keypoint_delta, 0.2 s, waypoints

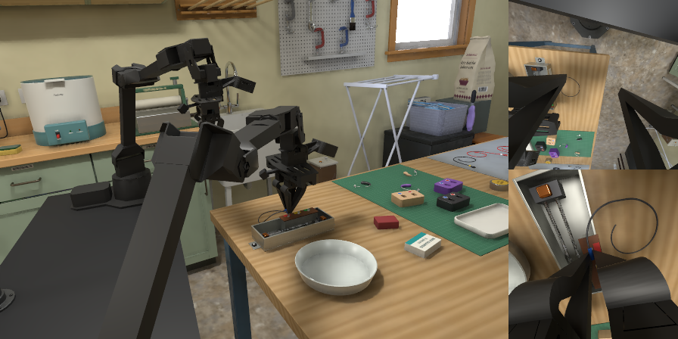R 57 329 677, 0 100 2, -42 -2 91, 3. L -111 190 757, 3 100 2, -25 -1 97, 66. Camera 382, -2 33 94, 100 7 0

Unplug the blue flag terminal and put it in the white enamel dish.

R500491500499499504503499496 L500500500
